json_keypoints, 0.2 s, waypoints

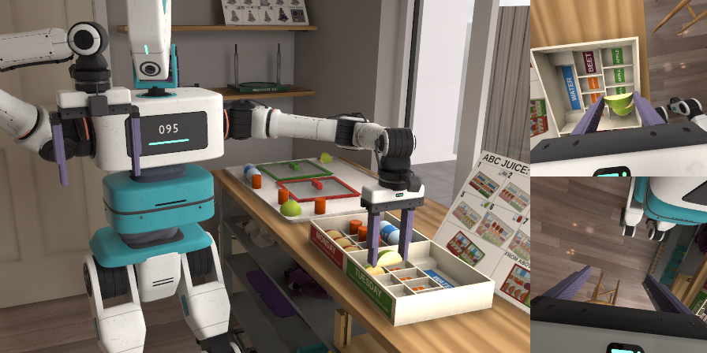R 316 -197 1098, 0 0 -100, 0 100 0, 128. L 546 357 889, 0 0 -100, -14 -99 0, 67. Base. Camera 1337 -389 1394, -84 46 -29, 48 88 0
{"right": {"points": [315.6, -197.5, 1217.9, 315.6, -271.5, 1097.9, 315.6, -123.5, 1097.9]}, "left": {"points": [546.0, 357.2, 1008.9, 539.6, 313.9, 889.0, 551.9, 400.2, 888.9]}, "base": [0.0, 0.0, 0.000]}

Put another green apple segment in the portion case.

{"right": {"points": [315.8, -197.4, 1217.8, 315.7, -271.4, 1097.9, 315.7, -123.4, 1097.8]}, "left": {"points": [546.9, 356.4, 985.5, 540.4, 314.7, 865.5, 552.7, 397.9, 865.5]}, "base": [0.1, 0.1, 0.000]}
